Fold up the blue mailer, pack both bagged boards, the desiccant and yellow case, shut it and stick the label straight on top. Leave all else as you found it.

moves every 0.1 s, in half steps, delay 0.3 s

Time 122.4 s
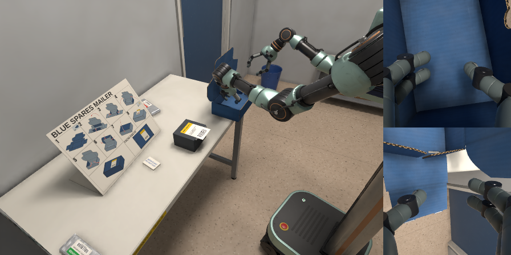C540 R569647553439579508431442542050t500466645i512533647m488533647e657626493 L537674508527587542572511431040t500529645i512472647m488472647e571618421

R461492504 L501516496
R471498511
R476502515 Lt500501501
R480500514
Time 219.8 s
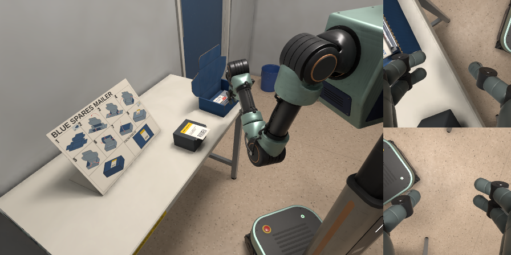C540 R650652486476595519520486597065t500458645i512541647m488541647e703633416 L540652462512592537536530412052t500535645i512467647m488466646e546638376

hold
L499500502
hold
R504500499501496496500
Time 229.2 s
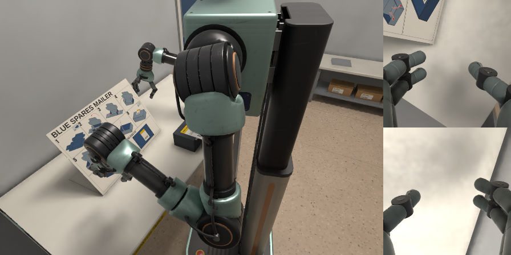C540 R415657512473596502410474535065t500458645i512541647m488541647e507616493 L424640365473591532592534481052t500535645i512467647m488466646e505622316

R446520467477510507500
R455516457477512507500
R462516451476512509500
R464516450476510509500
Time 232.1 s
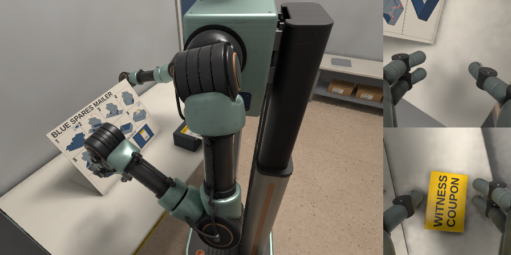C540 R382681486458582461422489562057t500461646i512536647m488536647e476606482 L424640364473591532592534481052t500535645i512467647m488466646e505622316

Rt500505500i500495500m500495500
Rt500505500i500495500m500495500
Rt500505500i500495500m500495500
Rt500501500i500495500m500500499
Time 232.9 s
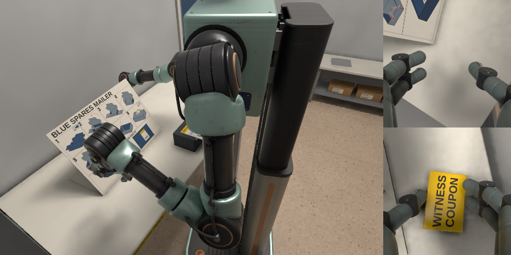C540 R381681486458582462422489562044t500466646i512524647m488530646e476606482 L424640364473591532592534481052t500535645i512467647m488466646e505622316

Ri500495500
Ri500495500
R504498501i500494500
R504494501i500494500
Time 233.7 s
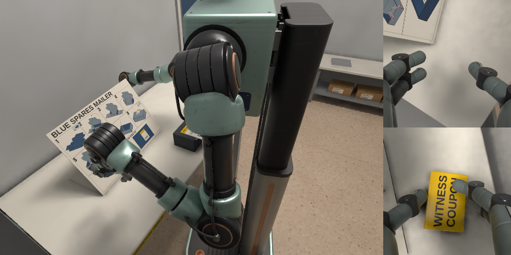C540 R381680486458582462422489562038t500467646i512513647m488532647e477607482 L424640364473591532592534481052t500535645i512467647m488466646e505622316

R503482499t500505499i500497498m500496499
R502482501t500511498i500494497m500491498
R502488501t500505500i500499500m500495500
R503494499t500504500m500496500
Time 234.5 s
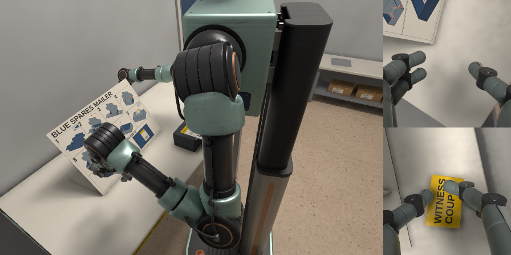C540 R381676486457582462422488562023t500475645i512504646m488525646e479608482 L424640364473591532592534481052t500535645i512467647m488466646e505622316

Rm500495500
Rt500504500m500495500
Rt500504500m500495500
Rt500504500m500495500
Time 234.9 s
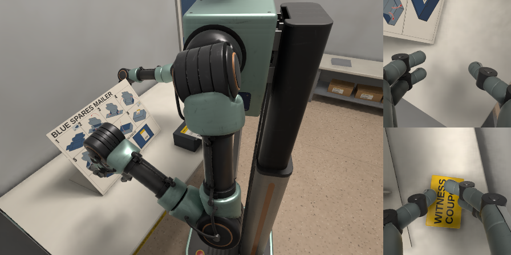C540 R381676486457582462422488562013t500481645i512504647m488518647e479608482 L424640364473591532592534481052t500535645i512467647m488466646e505622316

Rt500504500m500495500
Rt500504500m500495500
Rt500504500m500495500
Rt500494500i500513500m500506500
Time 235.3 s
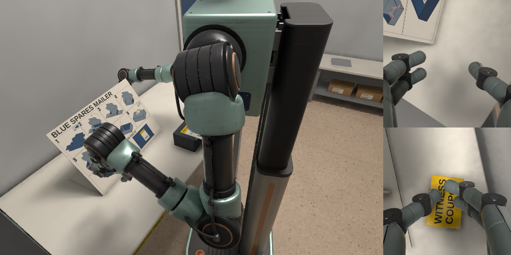C540 R381676486457582462422488562006t500485645i512504647m488513647e479608482 L424640364473591532592534481052t500535645i512467647m488466646e505622316

Rt500485500i500519500m500516500
Rt500477500i500524500m500524500
Rt500479500i500523500m500522500
Rt500487500i500517500
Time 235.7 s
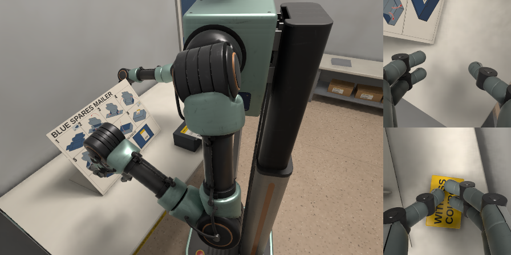C540 R381676486457582462422488562016t500481645i512514647m488516647e479608482 L424640364473591532592534481052t500535645i512467647m488466646e505622316

hold
hold
hold
hold
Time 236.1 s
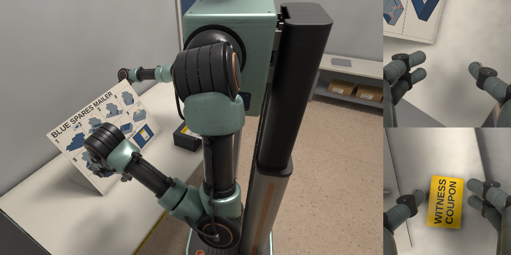C540 R381676486457582462422488562058t500462646i512536647m488537647e479608482 L424640364473591532592534481052t500535645i512467647m488466646e505622316

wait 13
R502500501
R504508501
R504514499500502500500
R504514499
R503514499
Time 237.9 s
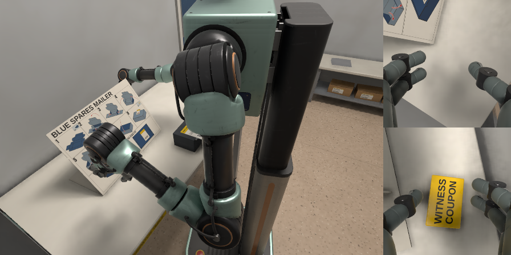C540 R382677486457582462422489562059t500461646i512538647m488538647e479608482 L424640364473591532592534481052t500535645i512467647m488466646e505622316

R500512500
R502508501
hold
hold
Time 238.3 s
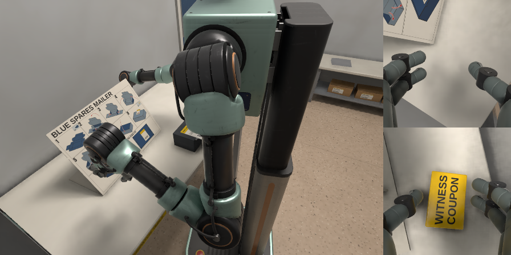C540 R382680486457582462423489563059t500461646i512538647m488538647e478607482 L424640364473591532592534481052t500535645i512467647m488466646e505622316

Rt500505500i500495500m500495500
hold
Rt500505500i500495500m500495500
Rt500505500i500495500m500495500
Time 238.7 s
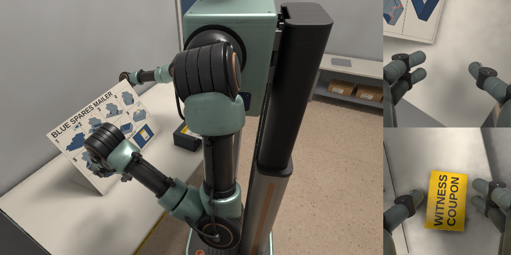C540 R382681486457582462423489563058t500462645i512537647m488537647e477607482 L424640364473591532592534481052t500535645i512467647m488466646e505622316

Rt500505499m500496499
Rt500513497i500490498m500490498
Rt500516496i500488497m500488497
Rt500514497i500491498m500488498
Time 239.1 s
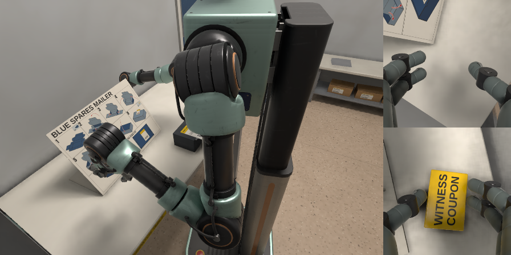C540 R382681486457582462423489563046t500468645i512530647m488531646e477607482 L424640364473591532592534481052t500535645i512467647m488466646e505622316

Rt500509498i500497499m500489498
Rt500505499i500502501m500491499
Rt500502500i500504501m500492499
Rt500501500i500505501m500493499
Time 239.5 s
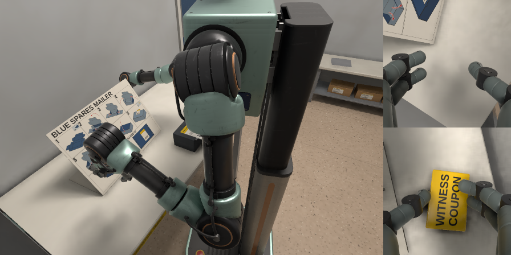C540 R382681486457582462423488563038t500472645i512521644m488532647e478607482 L424640364473591532592534481052t500535645i512467647m488466646e505622316

R504498501t500501500i500504501m500494499
R512498508t500501500i500504501m500495499
R521498518t500501500
R529498527503500499500m500496500
R532498530503500497500
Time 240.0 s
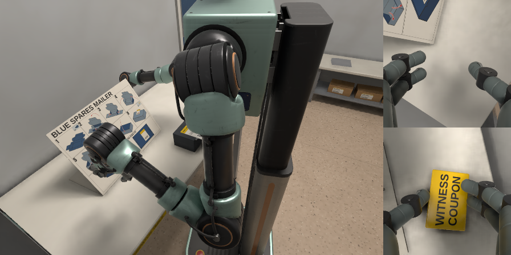C540 R383681487457582462423489563042t500470645i512526646m488532647e479607482 L424640364473591532592534481052t500535645i512467647m488466646e505622316

R533498532504500495500m500495499
R535500533506500494500m500495499
R535498533509500492500
R535498533509500492500
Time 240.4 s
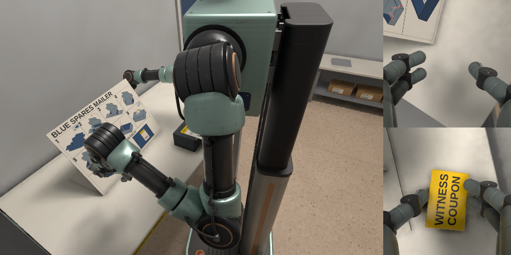C540 R388681492459583464423489563043t500469645i512527646m488532647e484610485 L424640364473591532592534481052t500535645i512467647m488466646e505622316

R535500535510500491500
R535500533508500490500
R533500532508500490500
R533500532510500491500
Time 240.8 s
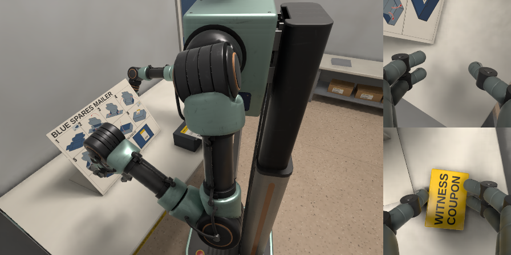C540 R396681500463588469422490562043t500469645i512527646m488531647e489611488 L424640364473591532592534481052t500535645i512467647m488466646e505622316

R531500527509500492500
R529500527507500492500
R529500527507500492500
R525500521506500494500t500503499m500495499
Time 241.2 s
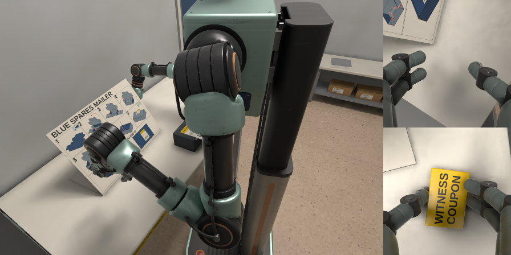C540 R403681507470592474422492562043t500469645i512527646m488531647e493612491 L424640364473591532592534481052t500535645i512467647m488466646e505622316

R515500511
hold
Rt500504499i500499500m500494499
hold
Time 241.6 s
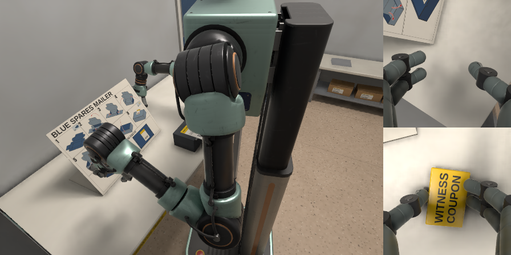C540 R408681512474594479421492561043t500469645i512527646m488531647e495612493 L424640364473591532592534481052t500535645i512467647m488466646e505622316

Rt500502500m500496500
Rt500501500i500499500m500499500
Rt500499500i500501500m500501500
Rt500497500i500503500m500503500
Rt500496500i500505500m500504500
Rt500494500i500509501m500506500
Rt500495500i500511501
Ri500510501m500503500
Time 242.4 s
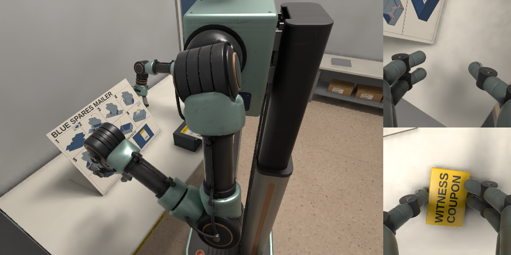C540 R409681513475594479421492561048t500466645i512529645m488534647e495612493 L424640364473591532592534481052t500535645i512467647m488466646e505622316

R501498498t500497500i500504500
Ri500501500
Rt500497501i500499500
R501496498
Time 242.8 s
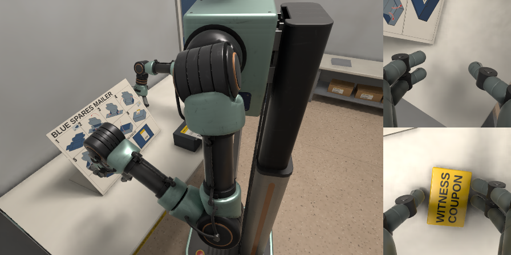C540 R409681513475594479421493561059t500462645i512539647m488538647e495612493 L424640365473591532592534481052t500535645i512467647m488466646e505622316

R501496498503502497500
R500496500510508489500
R500496500517512480500t500501500
R500494500518514479500
R500494500518516479500
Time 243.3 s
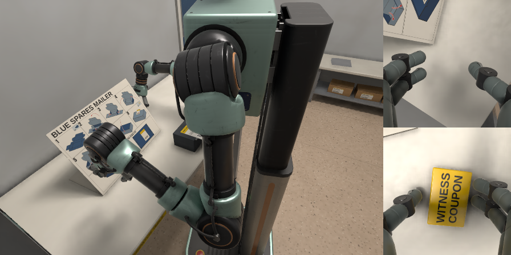C540 R409681512477595481422493562062t500460646i512539647m488538647e494612492 L424640365473591532592534481052t500535645i512467647m488466646e505622316

R502496501520516479500
R500500500517512482500
R503506499508506488500
R503508499503502497500
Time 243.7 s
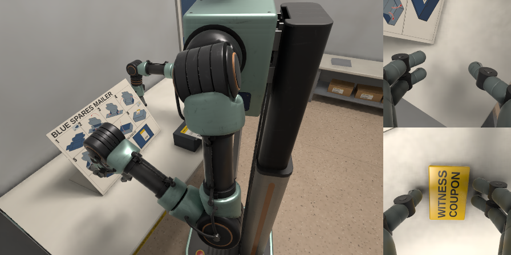C540 R409680513491600496429497570061t500460646i512539647m488538647e486611486 L424640364473591532592534481052t500535645i512467647m488466646e505622316

hold
hold
hold
Rt500501499
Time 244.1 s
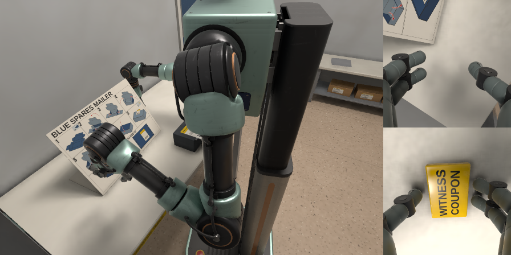C540 R409682513498600502432497573061t500460646i512539647m488538647e484610485 L424640364473591532592534481052t500535645i512467647m488466646e505622316

R500502500501500498500t500505500i500495500m500495500
R499504502500500494500t500505500
R499502502500500494500t500505500i500495500m500495500
Rt500505500i500495500m500495500
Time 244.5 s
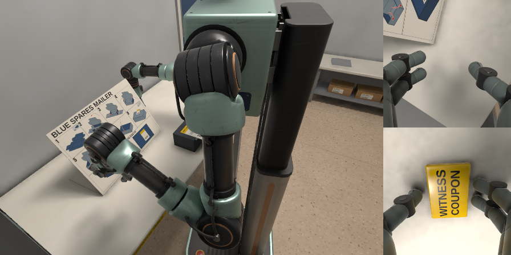C540 R409682513499600502432498573059t500461645i512538647m488537647e483609485 L424640364473591532592534481052t500535645i512467647m488466646e505622316

Rt500505500i500495500m500495500
Rt500505500i500495500m500495500
Rt500500499i500495500m500499500
Rt500503499i500499500m500498499
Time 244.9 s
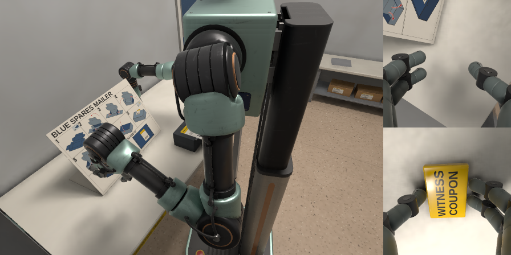C540 R408682514501600502432500573048t500467646i512532646m488532647e480608485 L424640364473591532592534481052t500535645i512467647m488466646e505622316

R503504499t500508498i500495499m500494498
Rt500514497i500492498m500490498
Rt500515497i500491499m500489498
Rt500514497
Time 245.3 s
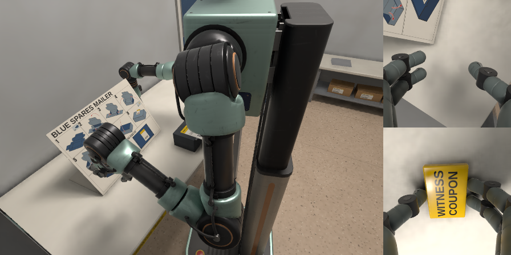C540 R408682514501600502432499573046t500468645i512531646m488531646e480608485 L424640364473591532592534481052t500535645i512467647m488466646e505622316

Ri500490499
R503500497
R505494497
R505490497
R502484501
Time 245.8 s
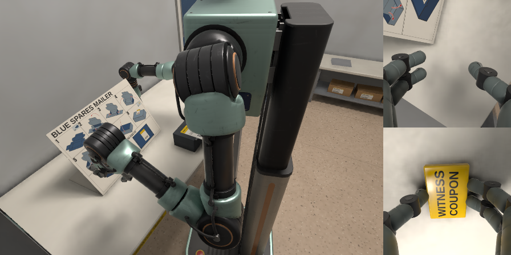C540 R408682514502600502432500573045t500469645i512531646m488531646e480608485 L424640364473591532592534481052t500535645i512467647m488466646e505622316

R502480501
R500474500
R503468499
R503462499
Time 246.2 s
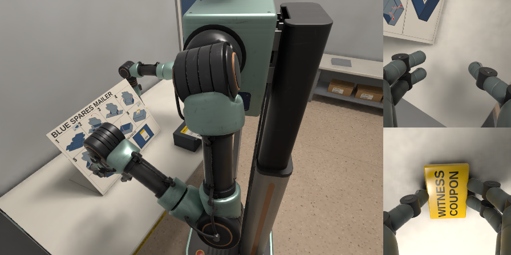C540 R409679514502600502432500573045t500469645i512531647m488531646e481608485 L424640364473591532592534481052t500535645i512467647m488466646e505622316

R503466499
R502482501
hold
hold
